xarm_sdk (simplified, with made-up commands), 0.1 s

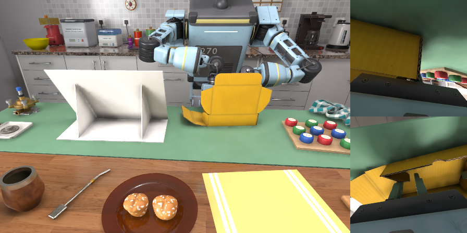R 459 -40 37, 18 3 -98, -10 99 1, 30. L 478 129 23, 71 7 -70, -10 99 0, 9. Base. Camera 1360 -161 442, -89 -6 -44, -7 100 0
right.set_servo_cartesian([459.5, -39.5, 36.6, 179.2, 10.4, -174.4])
right.set_gripper_position(234)
left.set_servo_cartesian([478.0, 129.0, 23.2, 179.9, 45.2, -174.2])
left.set_gripper_position(68)
base.move(0.0, 0.0, 0.0)

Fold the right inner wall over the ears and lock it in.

right.set_servo_cartesian([445.5, -30.6, 36.6, 179.1, 10.5, -174.4])
right.set_gripper_position(233)
left.set_servo_cartesian([478.7, 130.8, 15.4, 179.4, 45.3, -174.7])
left.set_gripper_position(50)
base.move(-0.1, 0.1, 0.0)
